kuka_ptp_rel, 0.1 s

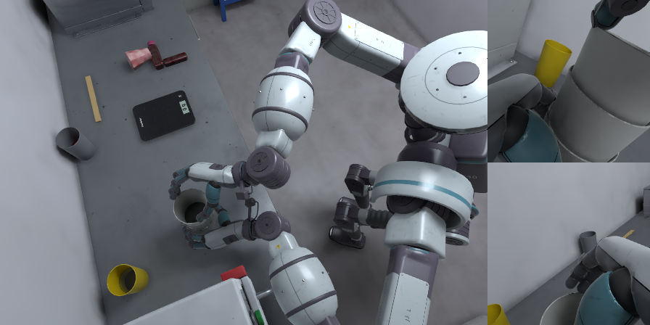R joints 149 -8 -90 92 -128 75 -40, 665 456 235, 27 66 -70, 95 -28 10, 74, tips 24 12 153, 30 105 155, 7 108 154. L joints 70 97 -42 138 22 -64 158, 661 458 65, 80 -28 -54, -33 -94 0, 90, tips 21 -3 153, 29 -114 155, 6 -113 154. Torso joints 291. Camera 426 570 1005, 18 -34 -92, -92 -39 -4

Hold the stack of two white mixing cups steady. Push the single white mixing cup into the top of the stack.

R: PTP_REL {A1 -0.03, A2 0.01, A3 -0.16, A4 0.12, A5 -0.07, A6 -0.05, A7 0.18}
R: GRIP(59.5)
L: GRIP(87.4)
